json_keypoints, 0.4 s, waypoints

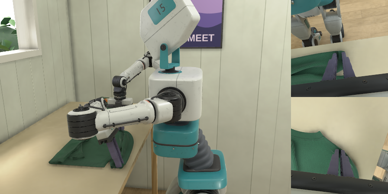R 363 -224 829, 0 0 -100, -100 -1 0, 6. L 267 154 817, -31 1 -95, -1 100 1, 16. Base. Camera -56 1191 1379, 19 -95 -25, -98 -19 -2
{"right": {"points": [362.8, -223.7, 948.6, 376.2, -223.9, 828.6, 350.0, -224.0, 828.6]}, "left": {"points": [303.7, 153.8, 931.3, 266.7, 172.3, 817.3, 266.9, 136.6, 817.0]}, "base": [0.0, 0.0, 0.000]}

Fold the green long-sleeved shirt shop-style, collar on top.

{"right": {"points": [363.4, -223.8, 948.8, 377.6, -223.9, 828.8, 349.5, -224.1, 828.8]}, "left": {"points": [303.7, 149.1, 928.4, 266.6, 162.7, 814.2, 266.7, 134.6, 814.2]}, "base": [0.0, -0.1, 0.000]}
